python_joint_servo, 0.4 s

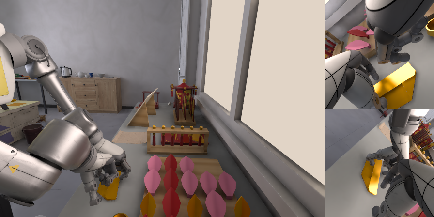R joints 92 34 -127 94 -3 9 68, 565 23 54, 18 2 -98, -21 98 -2, 26, tips 15 21 123, 17 81 124, 7 47 80, -11 44 72. L joints 18 18 -46 114 -8 -105 74, 526 125 13, -6 -2 -100, -90 -42 6, 26, tips 15 -21 122, 17 -80 124, 7 -47 80, -11 -43 72. Torso joints 717. Base. Camera 833 -303 412, -28 92 -27, 96 29 2
right.servo_j([1.599, 0.594, -2.208, 1.646, -0.050, 0.155, 1.187])
right.gripper.move(0.026)
right.move_thumb(0.015, 0.021, 0.123)
right.move_index(0.017, 0.081, 0.124)
right.move_middle(0.007, 0.047, 0.080)
right.move_ring(-0.011, 0.044, 0.072)
left.servo_j([0.317, 0.313, -0.810, 1.994, -0.133, -1.827, 1.287])
left.gripper.move(0.026)
left.move_thumb(0.015, -0.021, 0.122)
left.move_index(0.017, -0.080, 0.124)
left.move_middle(0.007, -0.047, 0.080)
left.move_ring(-0.011, -0.043, 0.072)
torso.move(0.717)
base.move(0.000, 0.000, 0.000)

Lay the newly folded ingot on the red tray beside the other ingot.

right.servo_j([1.599, 0.593, -2.209, 1.647, -0.051, 0.152, 1.188])
right.gripper.move(0.027)
right.move_index(0.017, 0.082, 0.124)
right.move_ring(-0.011, 0.044, 0.071)
left.servo_j([0.328, 0.304, -0.825, 1.963, -0.158, -1.802, 1.299])
left.move_thumb(0.015, -0.022, 0.122)
left.move_index(0.016, -0.081, 0.124)
